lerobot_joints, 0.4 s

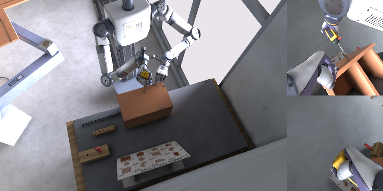R joints 41 15 -45 124 -47 -89 132, 586 -118 432, 96 25 8, 23 -96 17, 0, tips 24 50 100, 19 49 118, 6 30 85, -8 26 86, -22 38 100. L joints 46 41 -70 122 -16 -27 76, 514 -35 224, 50 -61 -61, -46 41 -79, 0, tips 21 -44 80, 17 -51 125, 6 -44 74, -10 -40 66, -22 -38 59. Torso joints 773. Base. Camera 1052 -410 1412, -38 20 -90, 46 89 0
{"right_j1.pos": 41.2, "right_j2.pos": 15.1, "right_j3.pos": -44.6, "right_j4.pos": 123.9, "right_j5.pos": -47.0, "right_j6.pos": -88.8, "right_j7.pos": 131.6, "right_grip.pos": 0, "right_thumb_x.pos": 24.1, "right_thumb_y.pos": 50.1, "right_thumb_z.pos": 100.5, "right_index_x.pos": 19.5, "right_index_y.pos": 48.9, "right_index_z.pos": 118.2, "right_middle_x.pos": 5.6, "right_middle_y.pos": 30.1, "right_middle_z.pos": 85.4, "right_ring_x.pos": -8.2, "right_ring_y.pos": 26.0, "right_ring_z.pos": 85.8, "right_little_x.pos": -22.2, "right_little_y.pos": 37.7, "right_little_z.pos": 100.0, "left_j1.pos": 46.0, "left_j2.pos": 41.0, "left_j3.pos": -69.7, "left_j4.pos": 121.5, "left_j5.pos": -16.0, "left_j6.pos": -26.7, "left_j7.pos": 76.1, "left_grip.pos": 0, "left_thumb_x.pos": 21.4, "left_thumb_y.pos": -44.4, "left_thumb_z.pos": 80.3, "left_index_x.pos": 16.7, "left_index_y.pos": -50.6, "left_index_z.pos": 125.3, "left_middle_x.pos": 5.9, "left_middle_y.pos": -43.5, "left_middle_z.pos": 74.1, "left_ring_x.pos": -9.7, "left_ring_y.pos": -40.2, "left_ring_z.pos": 65.8, "left_little_x.pos": -22.5, "left_little_y.pos": -38.3, "left_little_z.pos": 59.4, "t1.pos": 772.6, "forward.pos": 0.0, "left.pos": 0.0, "turn_left.pos": 0.0}

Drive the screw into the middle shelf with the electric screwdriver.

{"right_j1.pos": 40.4, "right_j2.pos": 15.3, "right_j3.pos": -45.1, "right_j4.pos": 122.9, "right_j5.pos": -48.6, "right_j6.pos": -88.8, "right_j7.pos": 132.8, "right_grip.pos": 0, "right_thumb_x.pos": 25.9, "right_thumb_y.pos": 77.5, "right_thumb_z.pos": 78.6, "right_index_x.pos": 19.6, "right_index_y.pos": 35.5, "right_index_z.pos": 111.4, "right_middle_x.pos": 6.0, "right_middle_y.pos": 28.9, "right_middle_z.pos": 76.0, "right_ring_x.pos": -7.3, "right_ring_y.pos": 19.8, "right_ring_z.pos": 72.9, "right_little_x.pos": -18.7, "right_little_y.pos": 34.1, "right_little_z.pos": 96.9, "left_j1.pos": 46.4, "left_j2.pos": 40.6, "left_j3.pos": -70.1, "left_j4.pos": 120.7, "left_j5.pos": -15.6, "left_j6.pos": -26.5, "left_j7.pos": 75.9, "left_grip.pos": 0, "left_thumb_x.pos": 21.3, "left_thumb_y.pos": -44.5, "left_thumb_z.pos": 80.4, "left_index_x.pos": 15.7, "left_index_y.pos": -52.0, "left_index_z.pos": 125.4, "left_middle_x.pos": 5.9, "left_middle_y.pos": -43.5, "left_middle_z.pos": 74.2, "left_ring_x.pos": -9.7, "left_ring_y.pos": -40.7, "left_ring_z.pos": 66.6, "left_little_x.pos": -22.1, "left_little_y.pos": -38.8, "left_little_z.pos": 59.8, "t1.pos": 771.8, "forward.pos": -0.1, "left.pos": -0.1, "turn_left.pos": 0.0}
